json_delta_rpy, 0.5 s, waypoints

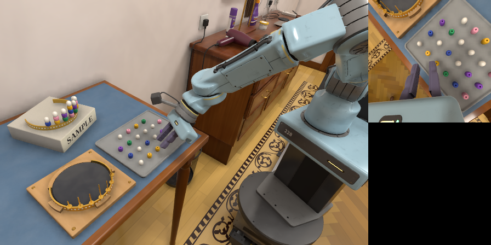R 649 -163 845, 63 -11 -77, -17 -99 0, 20. Camera 905 257 1289, -49 -62 -61, -83 55 10

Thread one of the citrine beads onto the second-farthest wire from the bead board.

{"arm": {"position": {"x": 33.3, "y": -8.0, "z": -41.8}, "rotation": {"roll": 0.1, "pitch": -0.1, "yaw": 0.5}}}
